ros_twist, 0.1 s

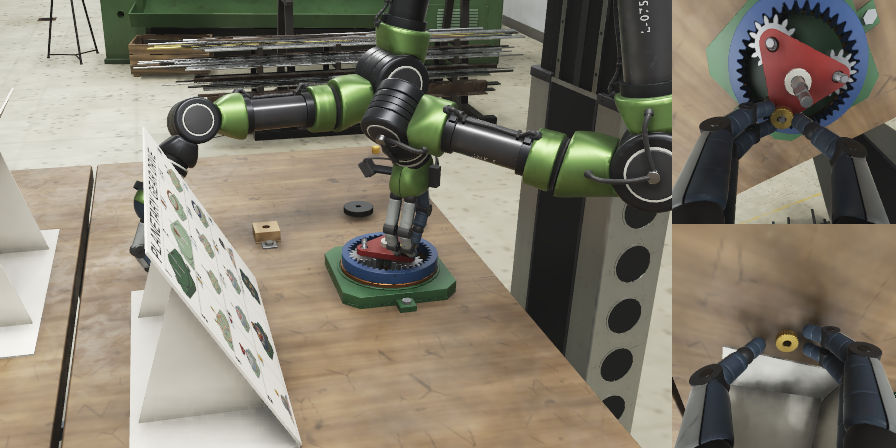R 549 -147 19, -5 15 -99, -96 -28 0, 41, tips 0 -29 146, 12 28 146, -12 28 147. L 207 3 74, 0 0 -100, -76 -64 0, 16, tips 0 16 144, 12 -18 146, -12 -15 146. Base. Camera 708 1060 622, -31 -86 -41, -94 34 0

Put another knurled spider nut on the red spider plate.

right_twist: {linear: {x: 0.000, y: 0.000, z: 0.000}, angular: {x: 0.00, y: 0.00, z: 0.00}}
right_gripper: {position: 0.040}
right_thumb: {thumb_x: 0.000, thumb_y: 0.000, thumb_z: 0.000}
right_index: {index_x: 0.000, index_y: 0.000, index_z: 0.000}
right_middle: {middle_x: 0.000, middle_y: 0.000, middle_z: 0.000}
left_twist: {linear: {x: -0.003, y: -0.003, z: 0.002}, angular: {x: -0.08, y: 0.03, z: -0.10}}
left_gripper: {position: 0.001}
left_thumb: {thumb_x: 0.000, thumb_y: 0.000, thumb_z: 0.000}
left_index: {index_x: 0.000, index_y: 0.011, index_z: -0.009}
left_middle: {middle_x: 0.000, middle_y: -0.006, middle_z: 0.010}
cmd_vel: {linear: {x: 0.000, y: 0.000}, angular: {z: 0.00}}
